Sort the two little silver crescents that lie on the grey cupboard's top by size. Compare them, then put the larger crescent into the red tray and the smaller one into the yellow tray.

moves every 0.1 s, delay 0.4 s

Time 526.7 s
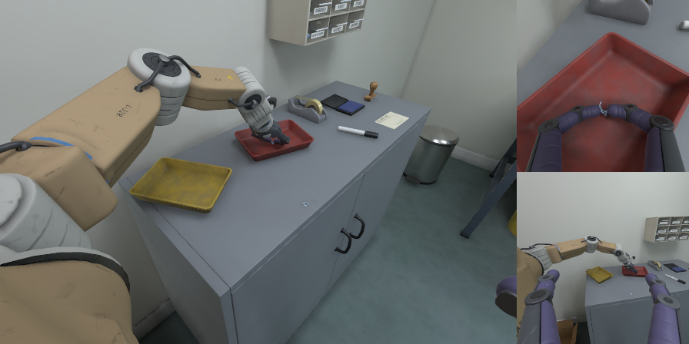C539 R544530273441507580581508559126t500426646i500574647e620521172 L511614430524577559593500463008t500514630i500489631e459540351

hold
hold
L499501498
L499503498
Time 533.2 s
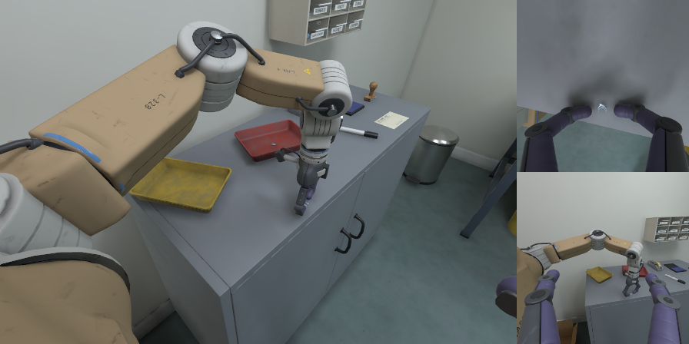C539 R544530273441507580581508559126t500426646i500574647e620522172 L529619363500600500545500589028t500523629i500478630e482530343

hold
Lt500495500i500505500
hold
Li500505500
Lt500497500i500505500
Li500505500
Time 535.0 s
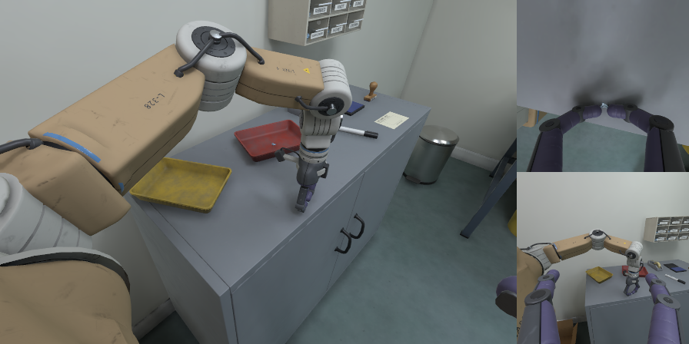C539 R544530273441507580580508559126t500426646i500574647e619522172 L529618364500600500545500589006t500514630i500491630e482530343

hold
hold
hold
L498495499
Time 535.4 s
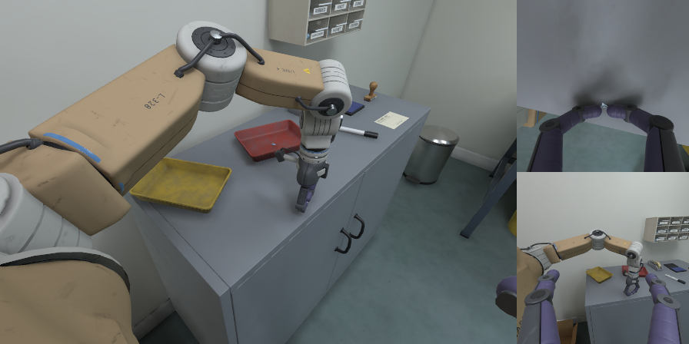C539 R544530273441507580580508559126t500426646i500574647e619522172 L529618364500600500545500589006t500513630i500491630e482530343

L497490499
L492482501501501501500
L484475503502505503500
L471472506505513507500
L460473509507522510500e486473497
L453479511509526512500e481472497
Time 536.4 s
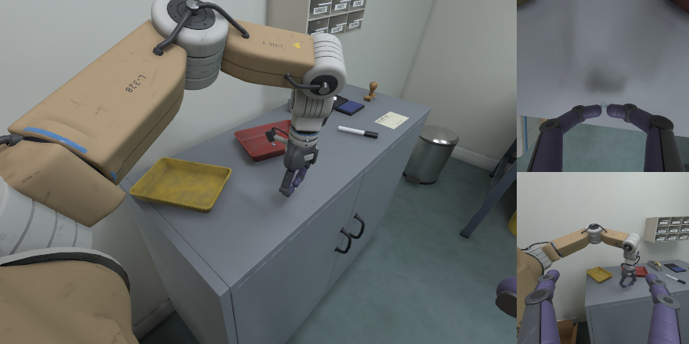C539 R544530273441507580580508559126t500426646i500574647e619521172 L516606367491599509564499577006t500513630i500491631e473517343

L448497512512528506500e445504504
L446501513512529504500e432513502
L446503513510528502500
L450507512507526501500
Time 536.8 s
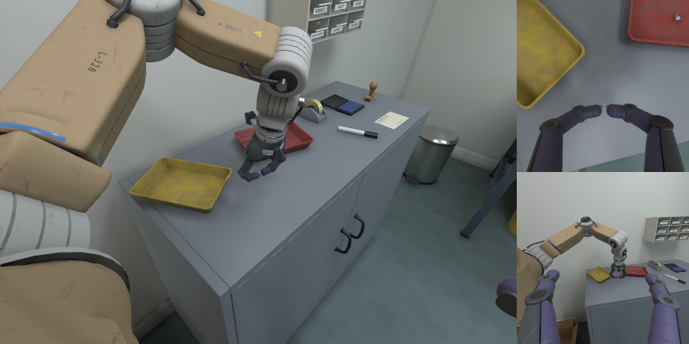C539 R544530273441507580580508559126t500426646i500574647e620522172 L495602373486595530589499545006t500513630i500491631e455512344

L453510511504524501500
L458515510503521501500
L465520508501514500500
L472521505501507501500e475546478
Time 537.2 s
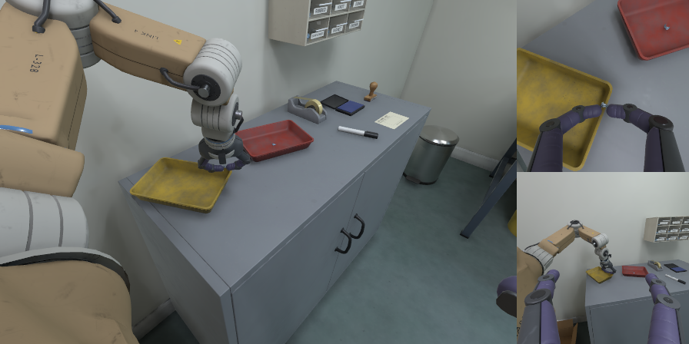C539 R544530273441507580580508559126t500426646i500574647e620522172 L474603379498588547600499506006t500513630i500491631e423522342

L482519502
L491512500
L498504500t500498499i500506496
L499500499
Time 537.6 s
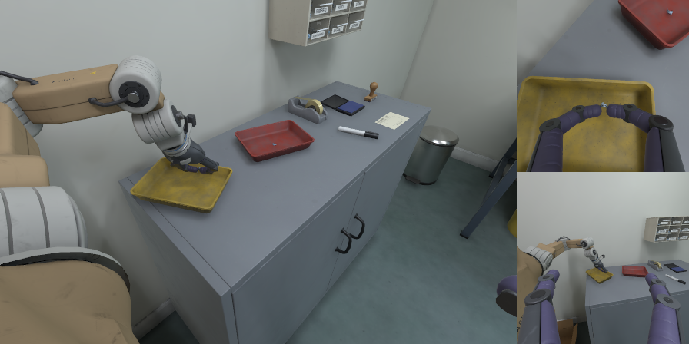C539 R544530273441507580580508559126t500426646i500574647e620522172 L459610384512587548598498480006t500513630i500491631e402550331

hold
hold
hold
hold
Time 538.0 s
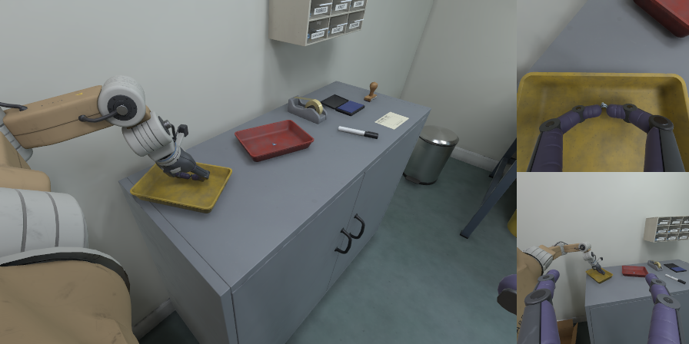C539 R544530273441507580580508559126t500426646i500574647e620522172 L455615384511587549598500479006t500513630i500491631e400551329

L501498498
hold
hold
L500498499
hold
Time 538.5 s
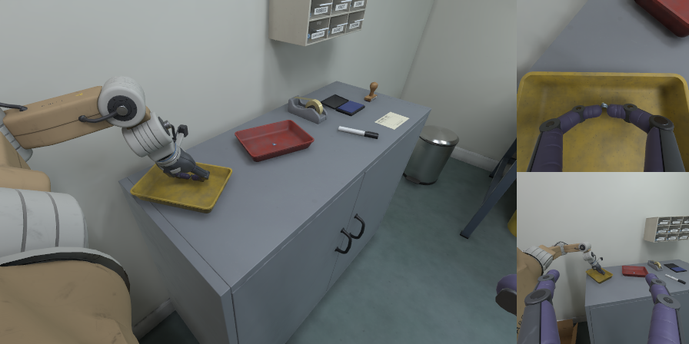C539 R544530273441507580580508559126t500426646i500574647e620522172 L455615384511587549598500479006t500513630i500491631e400551329

hold
L500500499
L500502499
L500504498
L500504498e500495501
L500504498e500494501
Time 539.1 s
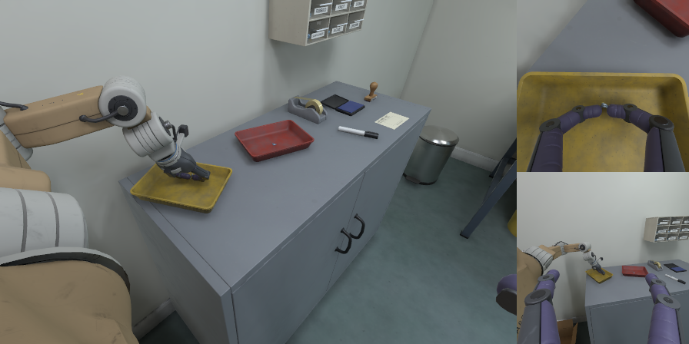C539 R544530273441507580581508559126t500426646i500574647e620522172 L456615384511587549598500479006t500513630i500491631e400551330

L500504499t500498499i500504497e500496501
L500498499t500499500i500501499e501499501
Lt500501501i500499501
Lt500504501i500497501
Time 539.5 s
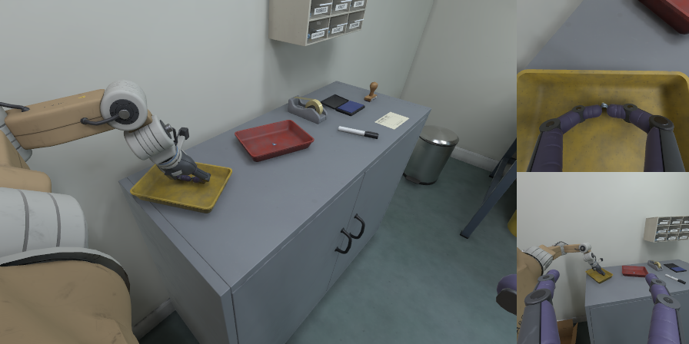C539 R544530273441507580580508559126t500426646i500574647e620522172 L456617384510587549598500479006t500513630i500491630e400550330

Lt500505500i500496500
Lt500504500
hold
Lt500505501i500494500
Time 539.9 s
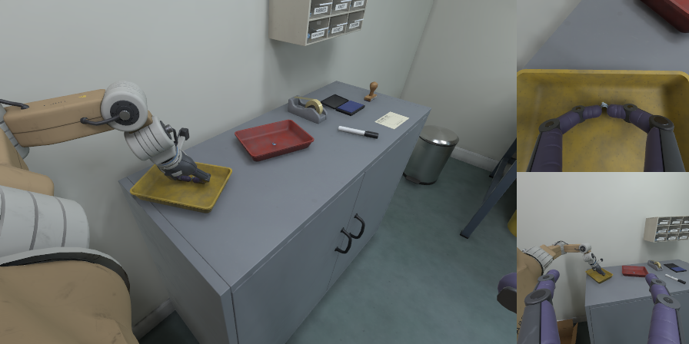C539 R544530273441507580580508559126t500426646i500574647e620521172 L456617384511587549598500479006t500513630i500491630e400549330

Lt500508501i500492501
Lt500509501
Lt500507501
Li500497500
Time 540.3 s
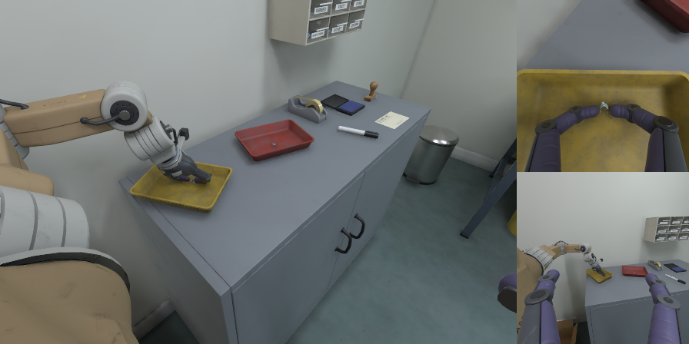C539 R544530273441507580580508559126t500426646i500574647e620521172 L456617384511587549598500479015t500518629i500486630e400550330

hold
Lt500501501i500498500
Lt500500501i500498500
Lt500497500i500499500
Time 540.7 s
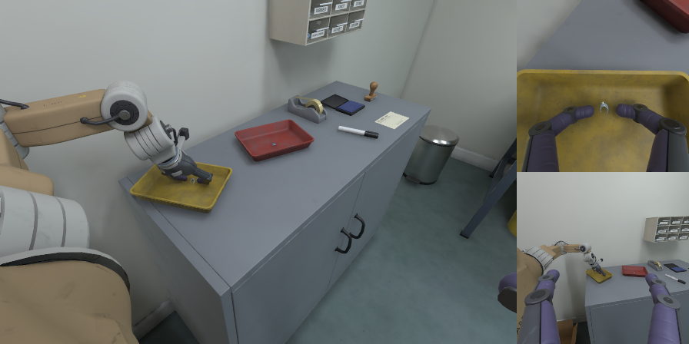C539 R544530273441507580581508559126t500426646i500574647e620521172 L456616384511587549598500479031t500527630i500479631e400550330

Lt500496499i500503499
Lt500494499i500506498
Lt500496499i500506498
L500498499500500500500
L500494498t500505501i500492502
L500487498500501500500i500491502
L502477496501502500500t500507501i500489502
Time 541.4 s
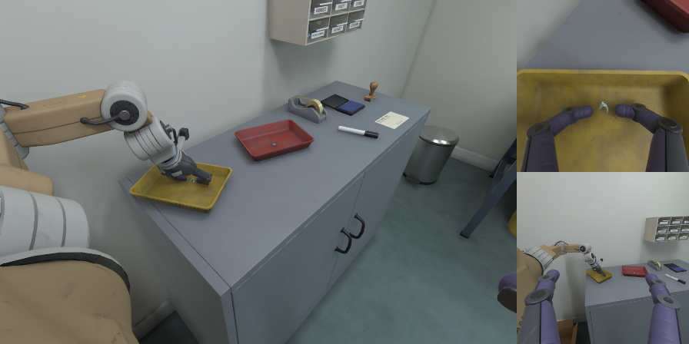C539 R544530273441507580580508559126t500426646i500574647e620521172 L456617384511587549598500479024t500522629i500482629e400550330

L505468493501503500500t500504500e500490503
Re500499501 L506466491501504500500t500506501i500493500e502484503
Re499499501 L506475491501503500500e502483503
Re500500499 L506484492501502500500t500503500e502485503
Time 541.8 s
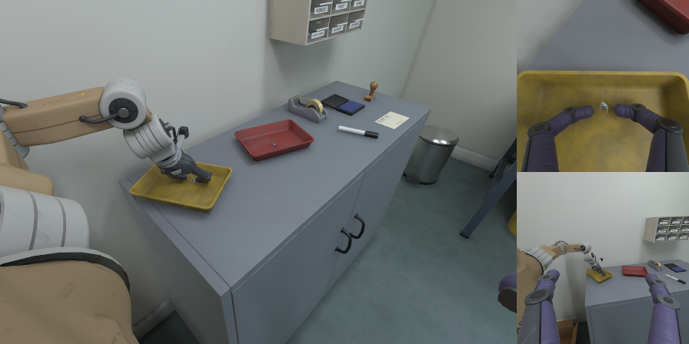C539 R544530273441507580580508559126t500426646i500574647e620521172 L456614384511587549598499478032t500525630i500477630e400549329

Re500501500 L506487493i500499500e502486502
Re500501501 L506487492501502500500t500500499e502487502
Re500501501 L506487492501502500500e502488502
Re500501501 L505487492501502500500e502488501
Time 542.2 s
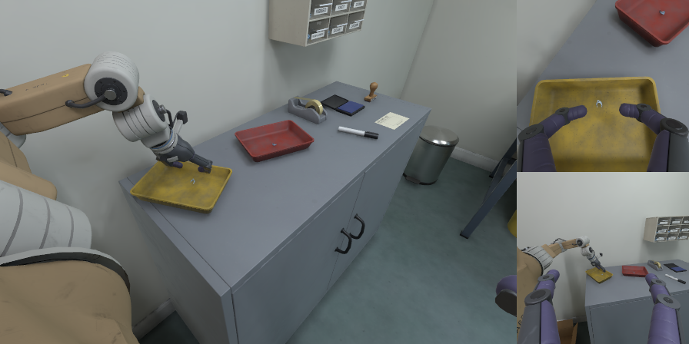C539 R544530273441507580580508559126t500426646i500574647e620521172 L458603381514586550597500474046t500532631i500469631e400544330

Re500500500 L505487492500502500500t500501500i500498501e502488501
L507486490500502500500t500502502i500498502e503485501
L510485487501502500500e505484503
L512485484501502500500e508482504
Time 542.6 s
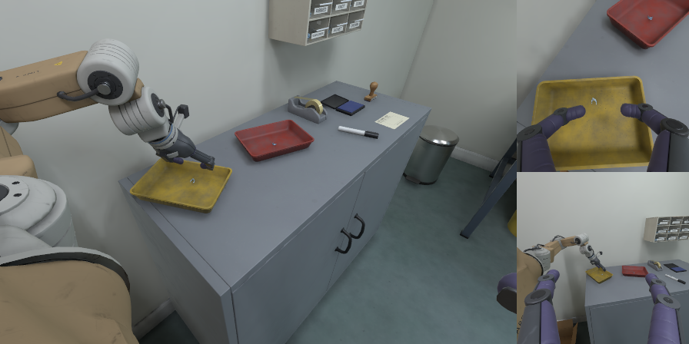C539 R544530273441507580581508559126t500426646i500574647e620521172 L460598378515585550596500472046t500532630i500469631e400538330

L512484484501502499500i500499501e508478501
L513484483501502499500t500501501i500499501e508469498
L513484483501502499500e510458493
L511489486500502500500t500501501
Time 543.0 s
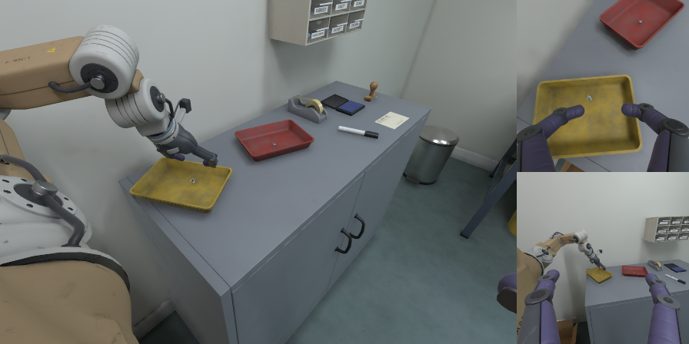C539 R544530273441507580581508559126t500426646i500574647e620521172 L464593374516585551595500469050t500534632i500467633e402531331

hold
hold
hold
L499498499
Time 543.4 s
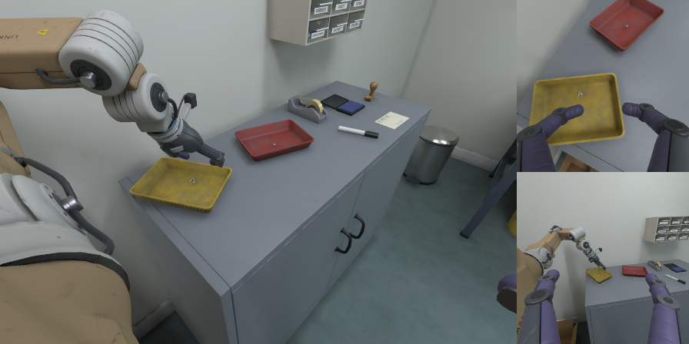C539 R544530273441507580581508559126t500426646i500574647e620521172 L469587368518584552594500467052t500535633i500466633e406517329

hold
hold
hold
hold
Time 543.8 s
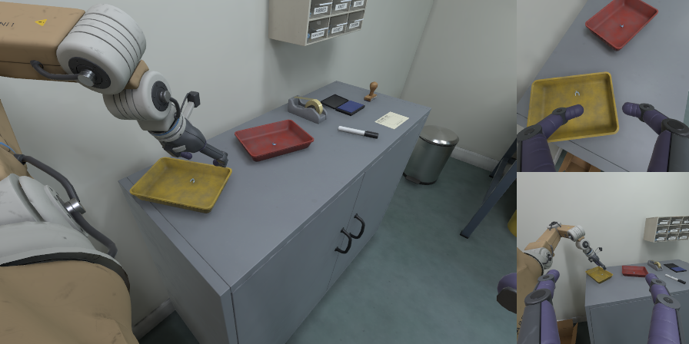C539 R544530273441507580580508559126t500426646i500574647e620521172 L470587367518584551594500466052t500535633i500466633e406516329

hold
hold
hold
hold
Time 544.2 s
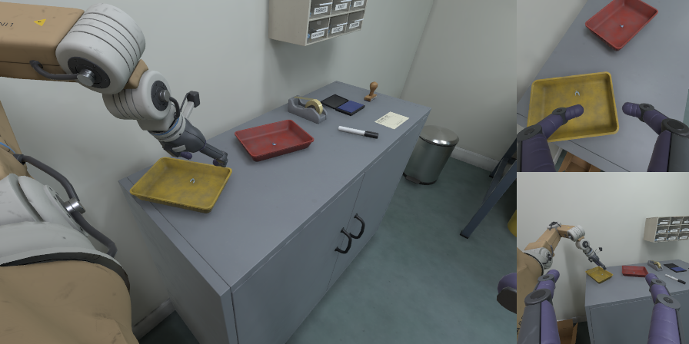C539 R544530273441507580580508559126t500426646i500574647e620521172 L470587367518584551594500466052t500535633i500466633e406516329

hold
hold
hold
hold
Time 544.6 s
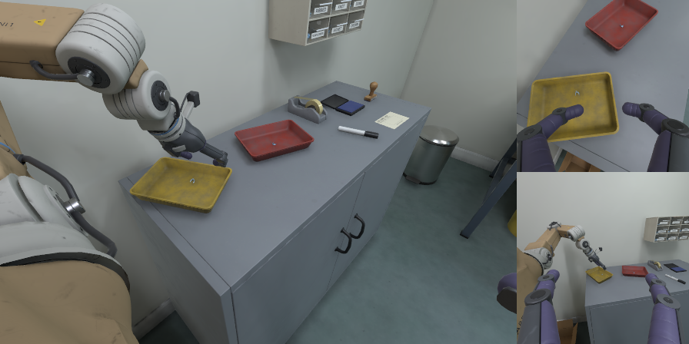C539 R544530273441507580580508559126t500426646i500574647e620521172 L470587367518584551594500466052t500535633i500466633e406516329

done
